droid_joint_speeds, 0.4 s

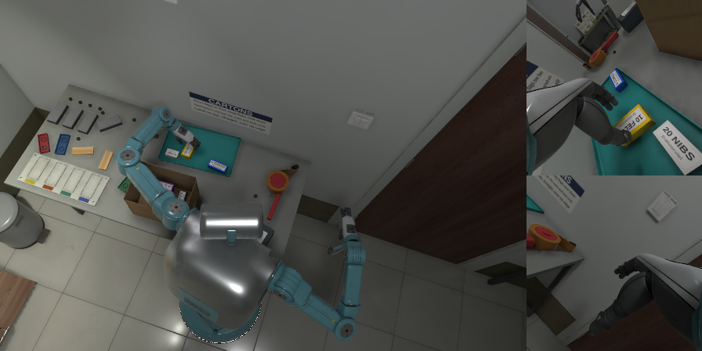R joints 3 58 27 133 72 -66 4, 460 -329 192, 31 14 -94, 85 39 34, 96, tips 15 -12 123, 21 106 124, 4 106 126. L joints 86 79 -85 74 129 -75 -94, 461 476 77, 5 -1 -100, -20 98 -2, 56, tips 15 -11 124, 21 -83 126, 4 -82 126. Torso joints 227. Base. Camera -189 -176 1758, 38 14 -91, 51 -86 8

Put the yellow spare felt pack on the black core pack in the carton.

[0.00, 0.00, -0.01, 0.00, 0.00, 0.00, 0.00, 0.00, 0.000, 0.000, 0.000, 0.000, 0.000, 0.000, 0.000, 0.000, 0.000, -0.05, -0.04, -0.01, -0.06, 0.03, 0.04, -0.07, 0.41, 0.000, 0.000, 0.000, 0.000, 0.000, 0.000, 0.000, 0.000, 0.000, 0.000, 0.000, 0.000, 0.000]
